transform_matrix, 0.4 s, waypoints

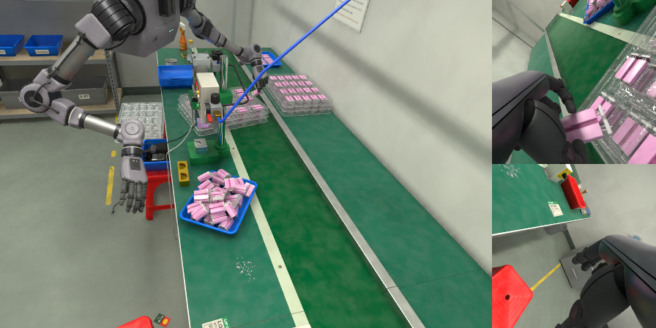R 189 -479 172, -19 -40 -90, 77 -62 12, 96, tips 15 -12 123, 26 105 124, 5 106 125, -16 106 122, -40 102 103. L 356 549 151, 19 0 -98, -49 86 -9, 22, tips 15 -21 109, 23 -71 110, 5 -45 63, -12 -43 56, -28 -40 51. Base. Camera 694 -1087 912, -17 77 -61, 96 28 8
right matrix: 0.606 0.773 -0.188 0.189 0.669 -0.624 -0.404 -0.479 -0.429 0.119 -0.895 0.172; gripper: 0.096; thumb: 0.015 -0.012 0.123; index: 0.026 0.105 0.124; middle: 0.005 0.106 0.125; ring: -0.016 0.106 0.122; little: -0.040 0.102 0.103
left matrix: -0.849 -0.493 0.188 0.356 -0.502 0.865 0.000 0.549 -0.163 -0.095 -0.982 0.151; gripper: 0.022; thumb: 0.015 -0.021 0.109; index: 0.023 -0.071 0.110; middle: 0.005 -0.045 0.063; ring: -0.012 -0.043 0.056; little: -0.028 -0.040 0.051
base: 0.000 0.000 0.000

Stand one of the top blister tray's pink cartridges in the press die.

left matrix: -0.837 -0.232 0.496 0.372 -0.221 0.972 0.083 0.556 -0.501 -0.040 -0.864 0.160; gripper: 0.006; thumb: 0.017 -0.033 0.105; index: 0.022 -0.060 0.105; ring: -0.012 -0.042 0.057; little: -0.028 -0.041 0.051
